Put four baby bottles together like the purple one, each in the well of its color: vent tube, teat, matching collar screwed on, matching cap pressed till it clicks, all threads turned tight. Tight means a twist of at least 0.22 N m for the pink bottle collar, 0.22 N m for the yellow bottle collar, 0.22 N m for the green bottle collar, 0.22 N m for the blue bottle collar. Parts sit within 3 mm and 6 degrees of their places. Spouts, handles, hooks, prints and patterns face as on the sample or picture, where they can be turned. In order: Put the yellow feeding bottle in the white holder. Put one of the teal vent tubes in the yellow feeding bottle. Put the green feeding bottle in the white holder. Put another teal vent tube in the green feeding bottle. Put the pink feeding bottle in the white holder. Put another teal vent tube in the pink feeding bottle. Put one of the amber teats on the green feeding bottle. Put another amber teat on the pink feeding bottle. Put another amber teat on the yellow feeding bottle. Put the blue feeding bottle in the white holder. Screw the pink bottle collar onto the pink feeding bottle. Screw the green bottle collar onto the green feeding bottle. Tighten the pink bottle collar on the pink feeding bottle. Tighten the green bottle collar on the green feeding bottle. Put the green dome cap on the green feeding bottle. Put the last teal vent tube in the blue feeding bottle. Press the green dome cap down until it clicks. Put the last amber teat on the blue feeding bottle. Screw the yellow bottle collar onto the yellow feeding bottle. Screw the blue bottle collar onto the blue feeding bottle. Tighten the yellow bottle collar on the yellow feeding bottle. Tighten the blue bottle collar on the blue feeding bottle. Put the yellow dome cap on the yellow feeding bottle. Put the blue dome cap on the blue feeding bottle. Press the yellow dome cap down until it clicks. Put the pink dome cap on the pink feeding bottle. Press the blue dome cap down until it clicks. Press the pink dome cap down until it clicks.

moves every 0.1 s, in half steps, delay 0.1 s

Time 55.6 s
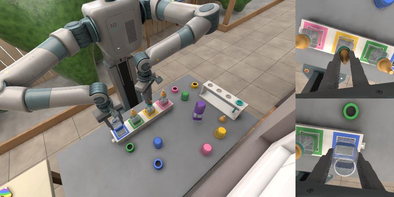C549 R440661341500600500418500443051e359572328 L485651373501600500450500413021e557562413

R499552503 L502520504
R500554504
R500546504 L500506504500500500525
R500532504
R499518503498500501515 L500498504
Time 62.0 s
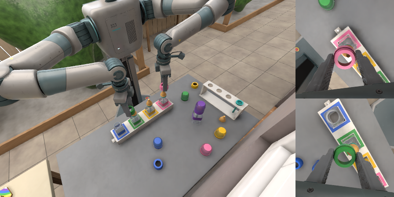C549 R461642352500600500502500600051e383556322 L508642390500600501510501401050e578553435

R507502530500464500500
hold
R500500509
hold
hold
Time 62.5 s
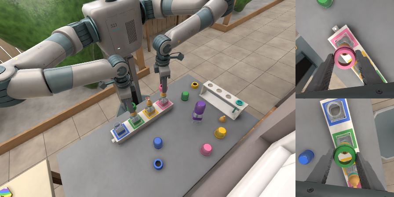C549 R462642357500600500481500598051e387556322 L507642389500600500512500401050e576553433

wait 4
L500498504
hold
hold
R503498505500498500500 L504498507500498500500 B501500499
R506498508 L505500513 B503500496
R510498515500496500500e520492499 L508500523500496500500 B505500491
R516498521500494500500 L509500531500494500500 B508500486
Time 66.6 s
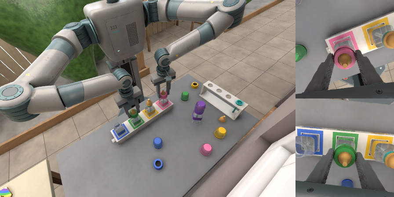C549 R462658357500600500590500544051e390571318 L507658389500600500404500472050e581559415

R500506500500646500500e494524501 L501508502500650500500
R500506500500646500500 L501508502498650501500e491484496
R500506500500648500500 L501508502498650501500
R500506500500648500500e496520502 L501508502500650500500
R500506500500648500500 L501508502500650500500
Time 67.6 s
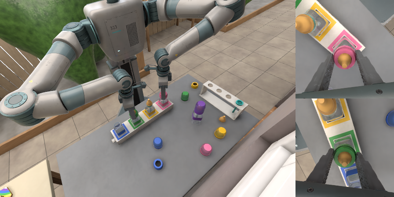C549 R462658357500600500505500400051e388580318 L507658389500600500516500599050e578552414

R501506502498648501500 L501508502500650500500e493486495
R500506500500648500500 L501508502498650501500e491488496
R500506500500648500500 L501508502498650501500
R500506500500648500500 L501508502498650501500
R500506500500646500500e498526505 L501508502500650500500
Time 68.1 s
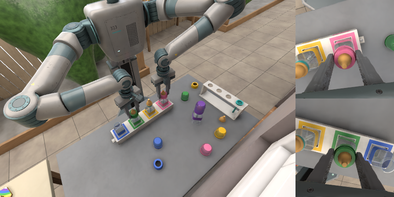C549 R462659357500600500419500441051e387584319 L507658389500600500592500539050e576547413

R501506502500646500500 L501508502500650500500
R500506500500646500500 L501508502500650500500e493488495
R500506500500640500500 L501508502498644501500e491488496
R500506500500604500500 L501508502498606501500
R500506500498562501500 L501508502500562500500
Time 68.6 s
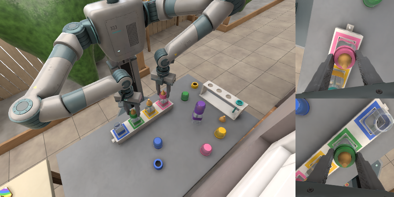C549 R462659357500600500406500534051e387588319 L507659389500600500582500443050e574544412

hold
L501506502500510500500
hold
hold
R501498502500500500500 L501500502
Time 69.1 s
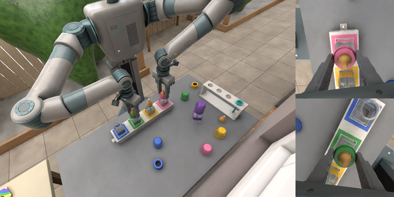C549 R462659357500600500418500558051e387589320 L507659389500600500564500423050e573543412

hold
hold
hold
L499498503
hold
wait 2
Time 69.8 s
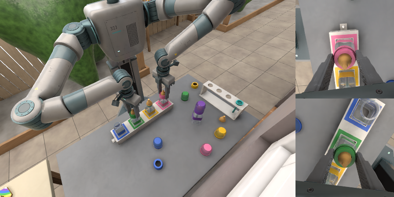C549 R462659357500600500418500558051e387589320 L507659389500600500564500423050e573543412

R499498503500500500511 L501498502500500500511
R499502503 L501502502
R501504502500492500500 L501506502500492500500
R501506502500454500500 L502508504500454500500
R501502502500410500500 L499504503500410500500
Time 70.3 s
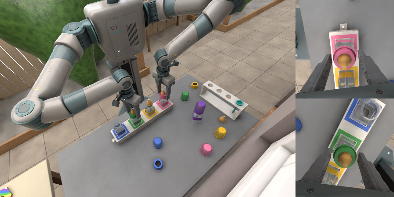C549 R462659357500600500417500556062e387590320 L507659389500600500566500425061e573543411

R499500503500374500500e500482496 L499502503500374500500
R499498503500358500500 L499500503500356500500
R499498503500350500500 L500500504500350500500e512518505
R501498502500348500500e504478495 L499498503500348500500
R501498502500348500500 L501498502500348500500
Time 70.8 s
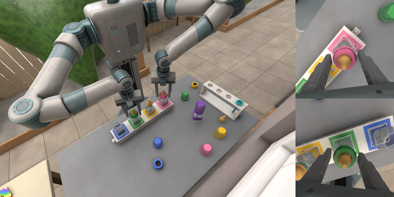C549 R462659357500600500403500474062e387587319 L507660389500600500600500500061e575547412

R499500503502348499500e503474496 L501498502500348500500
R499500503502348499500 L501500502500348500500
R499498503502348499500 L499500503500348500500e505520502
R501498502500348500500 L499498503500348500500
R501498502500348500500e507476496 L499498503500348500500
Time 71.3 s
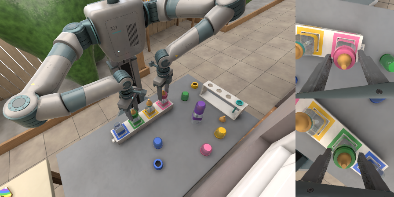C549 R462660357500600500472500404062e388582318 L507660389500600500551500586061e577550413

R499498503500348500500 L499498503500346500500
R501498502500346500500 L501500502500346500500
R499498503502346499500e504478498 L501498502500346500500e505520502
R501498502502346499500 L501498502500348500500
R499498503500348500500 L499498503500348500500
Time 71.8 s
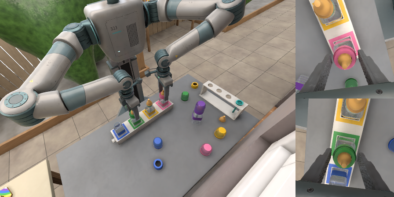C549 R462660357500600500569500428062e389578318 L507659389500600500452500588061e579554414

R499500503500348500500e506478499 L499500503500348500500e509520504
R499498503500348500500 L501500502500348500500
R501498502500356500500 L501498502500354500500
R501498502500394500500 L499498503501394502500
R501498502500438500485 L499498503500438500485
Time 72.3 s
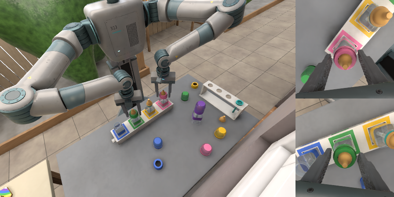C549 R462660357500600500598500520062e390574318 L507659389500600500400500505061e580558415

hold
R499498503500498500500 L499500503500498500500
R499498503500544500500e500502500 L499500503500544500500e500492500
R499500503500590500495 L499500503500590500495
R499500503500626500500 L501500502500626500500
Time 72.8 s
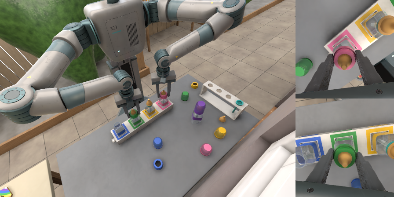C549 R462660357500600500596500527051e390573318 L507659389500600500400500499051e581559415

R499500503500642500500e496520500 L499500503500642500500e493480495
R499500503500648500500 L501500502500648500500
R502500504500652500500 L499500503500652500500
R502500504500652500500e496524502 L499500503500654500500e496480497
R502500504500654500500 L502500504500654500500
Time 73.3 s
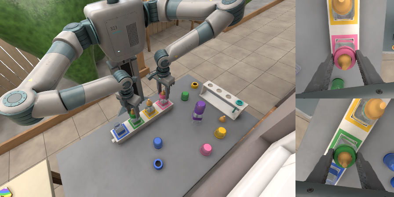C549 R462660357500600500577500436051e389577318 L507659389500600500442500581051e579556414

R501500502500652500500 L502500504500652500500e491478496
R501500502500652500500 L502500504500652500500
R501500502500652500500e495520503 L501500502500652500500
R501500502497654499500 L501500502500652500500
R501500502498654501500 L501500502500652500500e488478495
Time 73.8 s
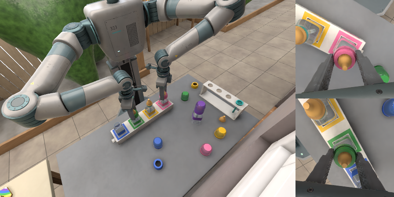C549 R462660357500600501484501401051e388581318 L507660389500600500541500591051e578551413

R501500502498654501500 L501500502500654500500
R501500502498652501500 L501500502499654498500
R501500502497652499500e497524504 L501500502499654498500
R501500502497652499500 L501500502499652498500
R501500502498654501500 L501500502499652498500e487482493
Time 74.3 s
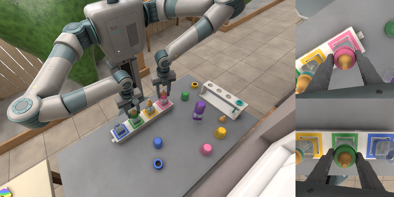C549 R462660357500600500407500463051e387586319 L507660389500600500599500511051e576548412

R501500502500654500500 L501500502499652498500
R501500502500646500500e496522505 L501500502499646498500
R501500502500606500500 L501500502499608498500
R501500502500562500500
hold
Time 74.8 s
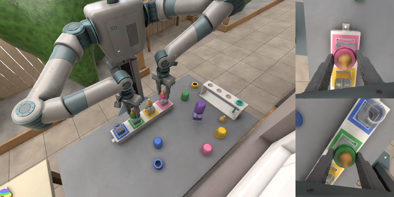C549 R462660357500600500415500552051e387590320 L507660389500600500569500428051e573544411

hold
hold
hold
R499500503500500500510 L501500502500500500510
R499500503500492500500 L501500502500492500500
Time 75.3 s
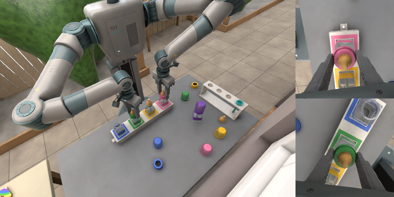C549 R462660357500600501418500558051e387591320 L507660389500600500564500423051e573544411

R499500503500454500500 L501500502500454500500
R499498503499408498500 L499498503499410498500e504512500
R501498502499374498500 L499498503499374498500
R501498502499356498500e504474495 L500498504500358500500e509516504
R501498502500350500500 L502500504500350500500
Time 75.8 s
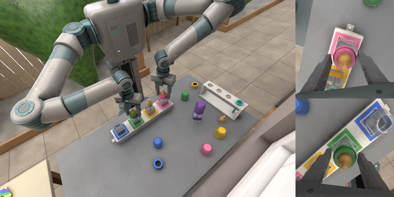C549 R462660357500600500401500514061e386589320 L507660389500600500592500461061e574546411

R501498502500348500500 L501498502498348501500
R499498503500348500500e507476496 L501498502500348500500
R499498503500348500500 L499498503500348500500
R499498503500348500500 L499500503500348500500e512520505
R499498503500348500500 L499500503500348500500
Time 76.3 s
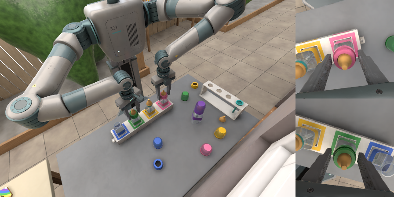C549 R462660357500600500437500423061e387585319 L507660389500600500581500558061e576549413

R499498503500348500500e507472496 L501498502500348500500
R501498502500348500500 L499498503500346500500
R501498502500348500500 L499498503500346500500e509520504
R502498504502348499500 L499500503500348500500
R499498503502348499500 L501500502500348500500
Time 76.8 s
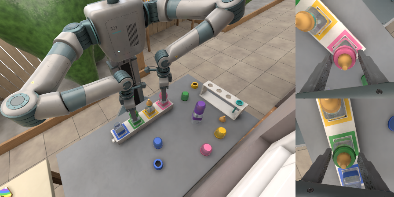C549 R462660357500600500534500406061e389580318 L507660389500600500491500600061e578553414

R499498503500346500500e505476497 L501500502500348500500e509522504
R499498503500346500500 L501498502500348500500
R501498502500346500500 L501498502500348500500
R499498503500348500500e508476498 L500498504500346500500e506522503
R501498502500356500500 L499500503501354502500
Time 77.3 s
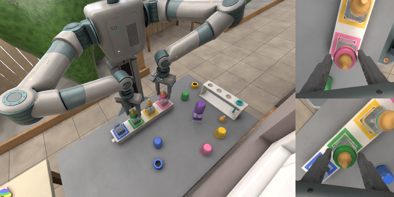C549 R462660357500600500598500482061e389576318 L507660389500600500410500543061e580558414

R499498503500394500500 L499498503500394500500
R501498502500438500486 L499500503500438500486
L499498503
R499498503500498500500 L499498503500498500500
R499498503500544500500 L499500503500542500500
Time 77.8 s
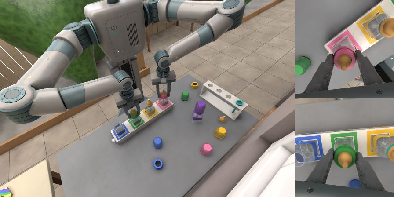C549 R462660357500600500593500537050e390573318 L507660389500600500401500487051e581560415

R499500503500590500500e498512501 L499500503500588500500e496486497
R499500503500626500496 L499500503500622500495
R499500503500644500500 L499500503500638500500
R501500502500650500500 L499500503500644500500e496478497
R501500502500652500500 L499500503500646500500
